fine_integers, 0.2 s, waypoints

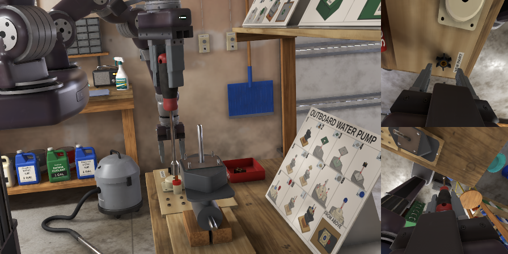R 330 -304 433, -1 0 -100, 58 -82 -1, 32. L 379 403 66, 0 0 -100, -100 -1 0, 60. Base. Camera 267 -1110 533, 12 97 -23, 99 -14 -7
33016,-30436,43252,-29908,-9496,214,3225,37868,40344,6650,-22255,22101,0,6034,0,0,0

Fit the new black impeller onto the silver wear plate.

33030,-30429,43279,-29896,-9492,217,2269,38049,40032,6157,-20614,23652,-2,6034,18,-6,-2
